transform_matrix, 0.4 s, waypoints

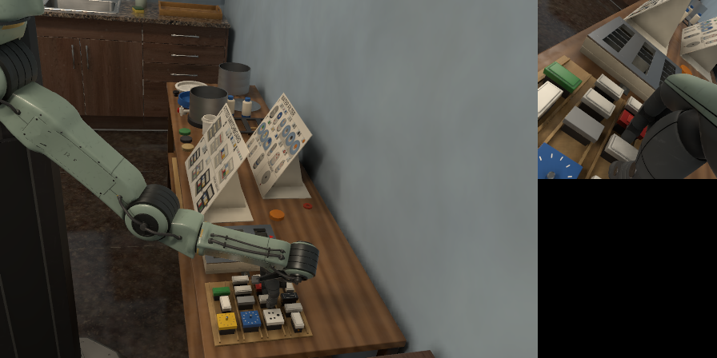R 382 509 39, -1 1 -100, -93 37 1, 13, tips 19 33 149, 21 78 150, 8 53 90, -13 49 80. Base. Camera 1085 -116 927, -67 55 -49, 58 81 12
matrix: -0.368 -0.930 -0.012 0.382 -0.930 0.368 0.010 0.509 -0.005 0.015 -1.000 0.039; gripper: 0.013; thumb: 0.019 0.033 0.149; index: 0.021 0.078 0.150; middle: 0.008 0.053 0.090; ring: -0.013 0.049 0.080
base: 0.000 0.000 0.000

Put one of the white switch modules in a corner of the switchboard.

gripper: 0.000; thumb: 0.020 0.042 0.147; index: 0.022 0.069 0.149; middle: 0.008 0.053 0.088; ring: -0.013 0.049 0.079
